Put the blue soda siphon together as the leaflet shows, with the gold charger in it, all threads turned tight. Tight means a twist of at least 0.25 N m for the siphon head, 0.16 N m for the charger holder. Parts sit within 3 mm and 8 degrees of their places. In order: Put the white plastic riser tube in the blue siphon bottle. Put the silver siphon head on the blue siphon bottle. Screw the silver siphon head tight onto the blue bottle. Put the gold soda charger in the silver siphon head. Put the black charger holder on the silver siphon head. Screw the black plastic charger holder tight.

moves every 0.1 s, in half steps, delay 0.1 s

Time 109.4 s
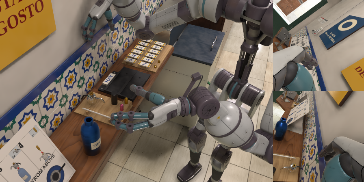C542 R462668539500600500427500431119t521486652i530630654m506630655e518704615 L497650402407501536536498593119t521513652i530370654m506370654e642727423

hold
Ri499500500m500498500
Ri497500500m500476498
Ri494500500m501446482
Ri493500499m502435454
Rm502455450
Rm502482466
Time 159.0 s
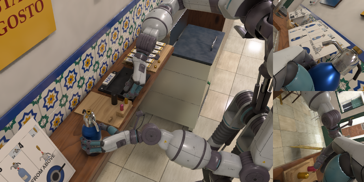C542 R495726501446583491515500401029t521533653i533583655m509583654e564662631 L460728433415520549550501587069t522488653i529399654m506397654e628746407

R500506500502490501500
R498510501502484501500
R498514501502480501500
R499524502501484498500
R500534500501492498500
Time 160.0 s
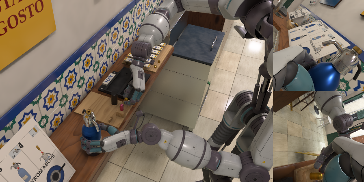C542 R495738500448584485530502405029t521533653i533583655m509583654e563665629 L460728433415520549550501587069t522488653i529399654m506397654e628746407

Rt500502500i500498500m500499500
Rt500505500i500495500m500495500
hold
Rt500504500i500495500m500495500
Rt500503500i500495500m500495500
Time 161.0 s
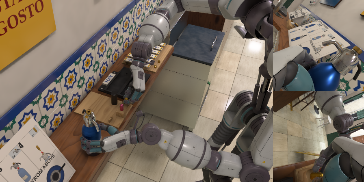C542 R495738500447584485530502405011t521540654i534571655m509573655e563665629 L460728433415520549550501587069t522488653i529399654m506397654e628746407

Rt501506498i499500499m500497498
Rt501507498
R500498500t501505499m500497499
R500488500t500504499i500498500
R498478499
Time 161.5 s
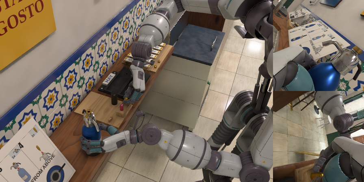C542 R495738500448584485530502405011t522541653i533571654m509573654e563665629 L460728433415520549550501587069t522488653i529399654m506397654e628746407

R498468499
R498464499t500505499
R500468500
R502474501
R500484500
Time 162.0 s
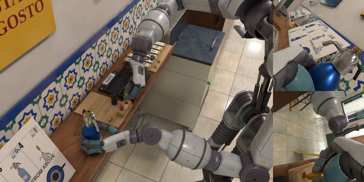C542 R494731500447584485530502404010t522541653i534571655m509573655e563662630 L460728433415520549550501587069t522488653i529399654m506397654e628746407

hold
hold
hold
R488486492500498500500
R476470481
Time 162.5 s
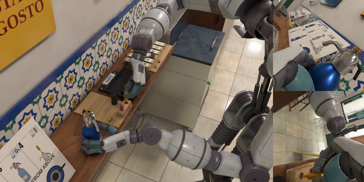C542 R495728500447584485530502405010t522541653i534571655m509573655e563661631 L460728433415520549550501587069t522488653i529399654m506397654e628746407

R462450464t499506498i499497499m499496498e458492472
R452436451501498498500
R446428441
R450430436
R451432432500498500500
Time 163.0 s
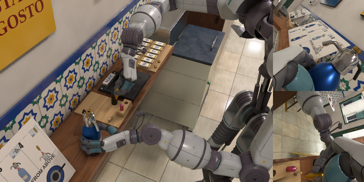C542 R484714490448584484532501405009t521541653i533570654m509573655e551660622 L460728433415520549550501587069t522488653i529399654m506397654e628746407

R454432429
R456434427498498499500e438482434
R457434423
R458436422500498500500
R461438418500498500500
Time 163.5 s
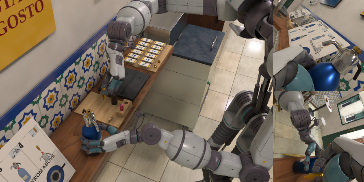C542 R471694467450585482533500406009t521541653i533570654m509573654e534657604 L460728433415520549550501587069t522488653i529399654m506397654e628746407

R463440417501498498500
R466444415501498498500
R468448414498498499500e455472417
R474454416498496499500
R484468431498496499500
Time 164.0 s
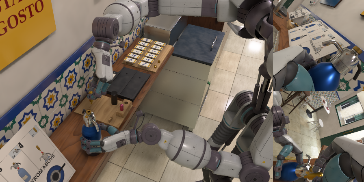C542 R462678444452586481536499407009t521541653i533570654m509573654e520651580 L460728433415520549550501587069t522488653i529399654m506397654e628746407

R493486452498496499500
R498496479
R499498496
hold
hold
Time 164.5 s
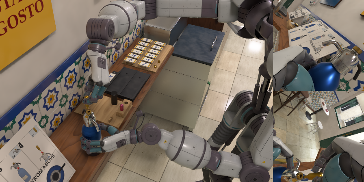C542 R460675435453586479538499408009t521541653i533570654m509573654e516649570 L460728433415520549550501587069t522488653i529399654m506397654e628746407

R501506498502500499500
R501510496505500495500
R501512496506500493500
R501512498505500495500
R501508498505500497500
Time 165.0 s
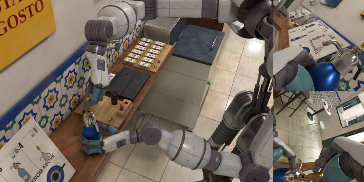C542 R461677435456588482538500408009t521541653i533570654m509573654e515649568 L460728433415520549550501587069t522488653i529399654m506398654e628746407

hold
hold
hold
R499502502498500501500
R499504502495500503500
R499508502
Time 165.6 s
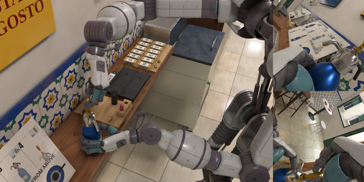C542 R461678435456588483538501408009t521541653i533570654m509573654e515649567 L460728433415520549550501587069t522488653i529399654m506398654e628746407

R500510500
R500514500t498505499i500498499m500497499
R500514500
hold
R500502500
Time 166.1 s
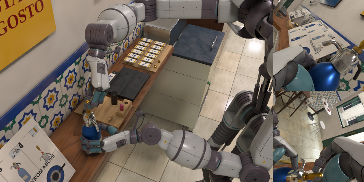C542 R461681435456588482538500408009t520541653i533570654m509573655e516651568 L460728433415520549550501587069t522488653i529399654m506398654e628746407

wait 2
Rt500504499i500499500m500497499
Rt500501500i500499500m500499500
Rt500499500i500501500m500501500
hold
Rt500499500i500502500m500501500
Rt500499500m500501500
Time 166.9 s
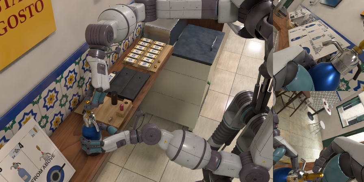C542 R461681435456588482538500408012t520540653i534570654m509574655e516651568 L460728433415520549550501587069t522488653i529399654m506397654e628746407

Rt500497500i500503500m500503500
R500498500t501494500i500508500m500507500
Rt501495500i500509501
Rt501498500
hold
Ri500501500
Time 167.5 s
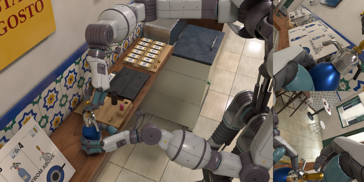C542 R461681435456588482538500408026t521534653i534580655m509581655e516651568 L460728433415520549550501587069t522488653i529399654m506398654e628746407

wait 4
R500496500 Lt502474497i501516499m499510498
R500482500
R500466500e496476499
R500458500501502496500
R502462507502504492500t500499500i500501500m500501500
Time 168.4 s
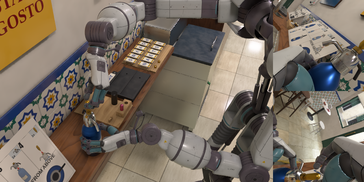C542 R461677435456588482538500408026t521534653i534581655m509581655e515649568 L460728433415520549550501587069t522488653i530399654m505398654e628746407

R511478528504508485500t500496500i500505500m500505500
R518498553506512479500t500492500i500508500m500508500
R525520574504512478500t500490500i500510500m500510500
R530540583504512480500e526514570
R529552587505510483500i500504500e531516573
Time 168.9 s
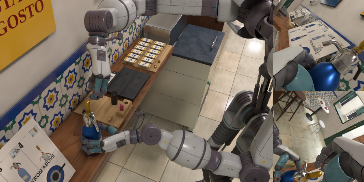C542 R465674445467594488530499405042t521527653i534589655m509590655e517646574 L460728433415520549550501587069t522488653i530399655m505398654e628746407

R527556582504508485500e535520568
R525560580504508485500e538522565
R523564579504506485500e538524563
R521564581504506487500e539524559
R519566580503506488500e542522558
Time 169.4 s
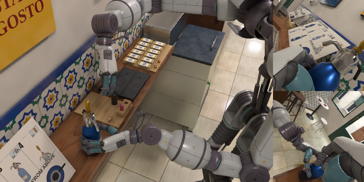C542 R472688466479598493523498403049t521523653i534593655m509593655e526651594 L460728433415520549550501587069t522488653i530399655m505398654e628746407

R517566578503506488500e541520553
R514570577504506487500e540520549
R510572576504506487500e537520544
R508572575503506488500e539518540
R504574574503506488500e536518535
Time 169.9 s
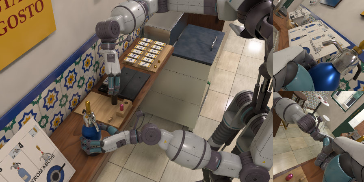C542 R477707488490599497517499401049t521523653i534593655m509593655e538657608 L460728433415520549550501587069t522488653i530399655m505398654e628746407

R501568569503506488500e530516527
R500558552503506490500e522514519
R497538534502504494500
R498518516
hold
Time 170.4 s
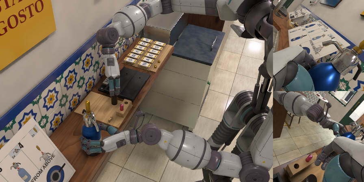C542 R478725506500600499511499401049t521523653i534593655m509593655e545662615 L460728433415520549550501587069t522488653i530399655m505398654e628746407

R500500500
hold
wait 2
Re498490501
Re493472502
R500500500e491462504
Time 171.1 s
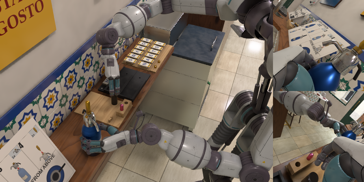C542 R478726507500600500511500401049t521523653i534593655m509593655e545661615 L460728433415520549550501587069t522488653i530399655m505398654e628746407

Re489460501
Re489460501
Re490458499
Re490460499
Re488460497
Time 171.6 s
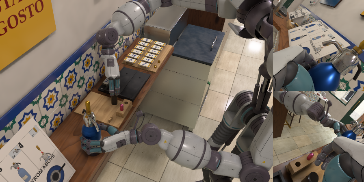C542 R478726507500600500511500401049t521523653i534593655m509593655e542650615 L460728433415520549550501587069t522488653i530399655m505397654e628746407

Re488462497
R500498500e489460495
Re491464493
hold
hold
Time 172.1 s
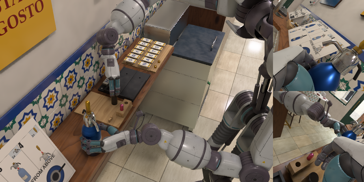C542 R478725507500600500511500401049t521523653i534593655m509593655e539639614 L460728433415520549550501587069t522488653i530399655m505398654e628746407

hold
R499500502
hold
Ri500499500m500499500
R501508498500498500500
R501518498502496501500
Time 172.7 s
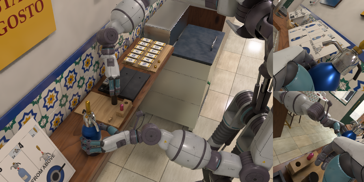C542 R478726507500600500511500401049t521523653i534593655m509593655e539639614 L460728433415520549550501587069t522488653i530399655m505398654e628746407

R502528499502496501500
R501532498 Li499516498m501510498
R501532498e493510494
R500528500e495506495
R500518500
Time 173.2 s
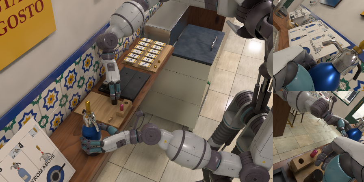C542 R478733507500600501513501401049t521523653i534592655m509592655e538642612 L460728433415520549550501587069t522488653i530399654m506398654e628746407

hold
hold
Rt501501500i500499500m500498500
Rt501505500i500495500m500495500
Ri500494500m500494500
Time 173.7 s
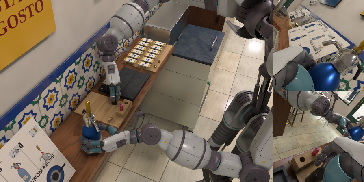C542 R478735507499600501513501401048t521523653i534592655m509592655e538643612 L460728433415520549550501587069t522488653i530399654m506398654e628746407

Rt500505500i500494500m500494500
Rt500504500i500494500m500494500
Rt500504500i500494500m500494500
Rt500505500i500494500m500494500
Rt500505500i500494500m500494500
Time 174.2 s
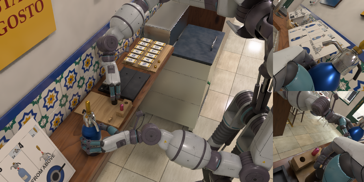C542 R478735507499600501513501401030t522531653i534581655m509581655e538643612 L460728433415520549550501587069t522488653i530399654m506398654e628746407

Rt500505500i500494500m500494500
Rt499500500i500494500m500499499
Rt500505499i500498499m500497498
Rt500512497i499497498m500495497
Rt501515496i499496498m500494497
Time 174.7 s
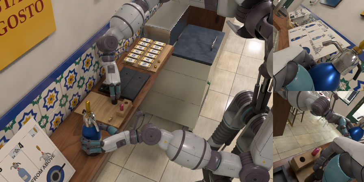C542 R478735507499600501513501401024t522532654i534576655m509578655e538643612 L460728433415520549550501587069t522488653i530399654m506398654e628746407

R500492500t501512497m500494498
R500480500t500510498
R500470500
R500464500
R500466500
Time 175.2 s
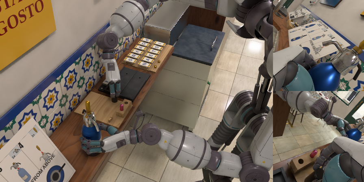C542 R478730507499600501513501401023t522534653i534576655m509578655e538641613 L460728433415520549550501587069t522488653i530399654m506398654e628746407

R500472500e501484502
R500482500e500488500
Re500494500
hold
hold
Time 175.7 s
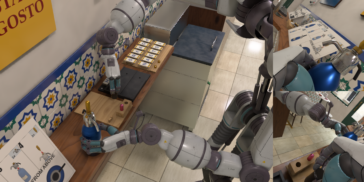C542 R478725507499600501513501401023t522534653i534576655m509578655e539638614 L460728433415520549550501587069t522488653i530399654m506398654e628746407

hold
hold
hold
R500498500
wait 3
R501486488
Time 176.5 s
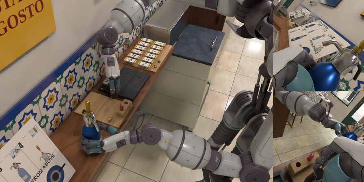C542 R478725507499600501513501401023t522534653i534576655m509578655e539638614 L460728433415520549550501587069t522488653i530399654m506398654e628746407

R502470470500498500500
R500450448
R496438432e468470466
R492428425e464464457
R491426423500498500500e464466452
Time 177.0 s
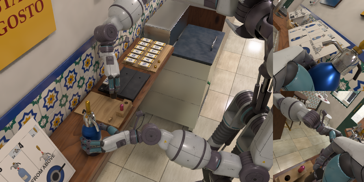C542 R478713494499600501514501401023t522534653i534576655m509578655e534634609 L460728433415520549550501587069t522488653i530399654m506398654e628746407

R488424424e467464449
R486430425t501511497m500495498e465468447
R480424426e466466443
R480428426500498500500e467468441
R477426427e470466437
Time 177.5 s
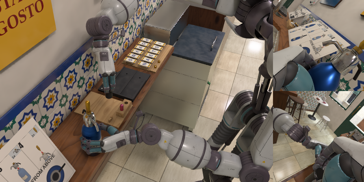C542 R474692473499600501515501401023t522534653i534576655m509578655e525625594 L460728433415520549550501587069t522488653i530399654m506398654e628746407

R477428427e471468434
R473426426e472466432
R473430426e473468426
R471432425500498500500e476470423
R469428425m499494498e479468419
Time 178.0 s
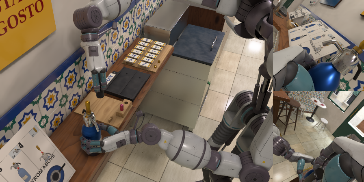C542 R468673453500600501516501401023t522534653i534577655m509578655e517616575 L460728433415520549550501587069t522488653i530399654m506398654e628746407

R469438427499498502500e482474418
R468446431t501513497i499494498e486478419
R475464447t501514497m500493498e489486437
R485488467499498502500t501515497i499493498
R491502487m500493497
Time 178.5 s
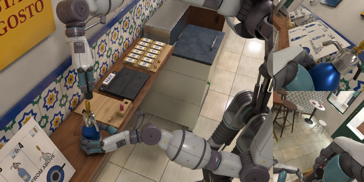C542 R460659435500600500518500402022t522534653i534577654m509578655e513609554 L460728433415520549550501587069t522488653i530399654m506398654e628746407

Rt501510498i499495499m500494498
hold
hold
R503516497
R503532497498500501500
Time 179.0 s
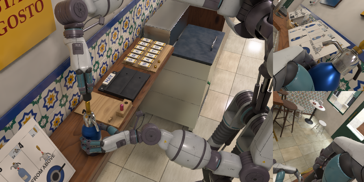C542 R459659434499600500519500402023t523534653i534577655m509578655e513610552 L460728433415520549550501587069t522488653i530399654m506398654e628746407

R501548498
R500552500e497522503
R500550500e498518501
R500542500e498518501
R502526501
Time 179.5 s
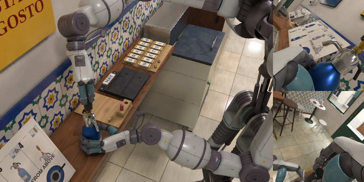C542 R460672434499600499519499402023t523534653i534577655m509578655e512616553 L460728433415520549550501587069t522488653i530399654m506398654e628746407

hold
hold
hold
R498508499
R496514501501500498500
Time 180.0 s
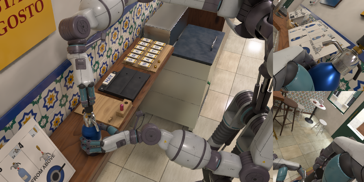C542 R460674434498600499518499402023t523534653i534577655m509578655e512617553 L460728433415520549550501587069t522488653i530399654m506398654e628746407

R496516501t499510497
R498512499500504500500
R500508500500530500500
R500502500500556500500e512450537
R501502502499566502500t501512497i499495498
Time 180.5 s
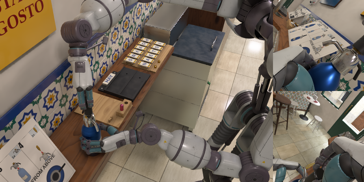C542 R459677434500600500503500400023t522534653i534576655m509577655e512618554 L460728433415520549550501587069t522488653i530399654m506398654e628746407

R501502502499564502500t501513497i499494498e519416520
R499502502499560502500t501515497m499493497
R498502501500558500500
R499502502500556500500e523408471
R499502502499556502500
